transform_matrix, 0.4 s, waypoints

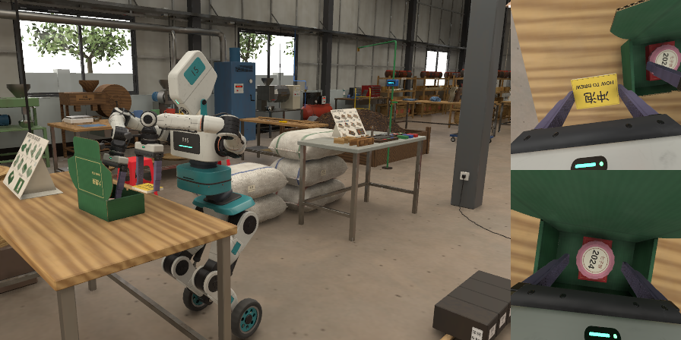R 553 -9 75, 27 0 -96, 0 -100 0, 128. L 513 228 146, 8 0 -100, 0 -100 0, 104. Base. Camera 1410 1633 556, -72 -67 -21, -68 73 0
right matrix: 0.964 0.001 0.265 0.553 -0.001 -1.000 0.004 -0.009 0.265 -0.004 -0.964 0.075; gripper: 0.128
left matrix: 0.996 0.002 0.085 0.513 0.002 -1.000 0.000 0.228 0.085 0.001 -0.996 0.146; gripper: 0.104
base: 0.000 0.000 0.000

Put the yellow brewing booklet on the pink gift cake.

right matrix: 0.965 0.018 0.260 0.541 -0.002 -0.997 0.078 -0.050 0.261 -0.076 -0.962 0.134
left matrix: 0.996 0.002 0.086 0.517 0.002 -1.000 0.000 0.194 0.086 0.000 -0.996 0.146; gripper: 0.098
base: 0.000 0.000 0.001
